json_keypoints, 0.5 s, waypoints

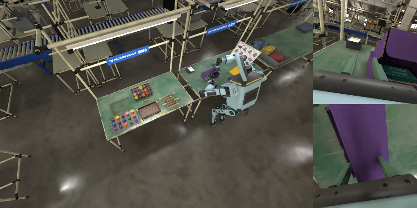R 582 -27 954, 5 -1 -100, 100 0 5, 72. L 526 164 911, 100 4 -5, 4 -100 -1, 40. Base. Camera -491 1517 2548, 48 -19 -85, -43 -90 -4
{"right": {"points": [576.1, -26.2, 1073.7, 536.8, -27.0, 951.5, 628.2, -26.7, 956.3]}, "left": {"points": [406.6, 158.6, 917.6, 527.5, 133.6, 910.6, 525.1, 193.5, 911.4]}, "base": [0.0, 0.0, 0.000]}

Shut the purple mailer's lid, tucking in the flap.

{"right": {"points": [542.3, -26.7, 1040.1, 517.1, -27.8, 913.9, 608.5, -26.9, 929.8]}, "left": {"points": [465.4, 252.4, 979.9, 569.7, 233.3, 916.1, 578.0, 286.8, 942.1]}, "base": [0.0, 0.1, 0.000]}
